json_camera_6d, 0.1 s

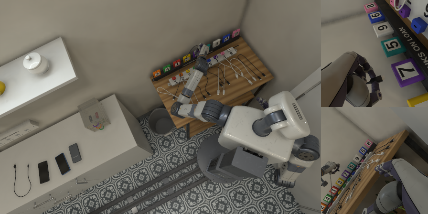R 666 -6 1413, -91 -34 22, 39 -89 23, 96, tips 15 -12 123, 21 106 124, 4 106 125, -13 107 122, -28 104 102. L 268 -424 1472, -45 -54 71, -80 60 -5, 2, tips 18 -35 106, 18 -58 108, 6 -45 63, -10 -43 56, -22 -42 51. Base. Camera 2256, -13 -31 -94
{"right": {"position": [0.666, -0.006, 1.413], "rotation": [-0.119, -0.294, -0.948, 0.391, -0.892, 0.228], "gripper": 0.096, "thumb": [0.015, -0.012, 0.123], "index": [0.021, 0.106, 0.124], "middle": [0.004, 0.106, 0.125], "ring": [-0.013, 0.107, 0.122], "little": [-0.028, 0.104, 0.102]}, "left": {"position": [0.268, -0.424, 1.472], "rotation": [0.399, 0.591, 0.701, -0.800, 0.598, -0.050], "gripper": 0.002, "thumb": [0.018, -0.035, 0.106], "index": [0.018, -0.058, 0.108], "middle": [0.006, -0.045, 0.063], "ring": [-0.010, -0.043, 0.056], "little": [-0.022, -0.042, 0.051]}, "base": [0.000, 0.000, 0.000]}

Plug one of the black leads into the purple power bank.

{"right": {"position": [0.666, -0.006, 1.413], "rotation": [-0.119, -0.294, -0.948, 0.391, -0.892, 0.227], "gripper": 0.096, "thumb": [0.015, -0.012, 0.123], "index": [0.021, 0.106, 0.124], "middle": [0.004, 0.106, 0.125], "ring": [-0.013, 0.107, 0.122], "little": [-0.028, 0.104, 0.102]}, "left": {"position": [0.264, -0.433, 1.491], "rotation": [0.356, 0.550, 0.755, -0.806, 0.590, -0.049], "gripper": 0.000, "thumb": [0.018, -0.041, 0.103], "index": [0.019, -0.051, 0.104], "middle": [0.006, -0.045, 0.064], "ring": [-0.010, -0.042, 0.057], "little": [-0.021, -0.041, 0.052]}, "base": [0.000, 0.000, 0.000]}
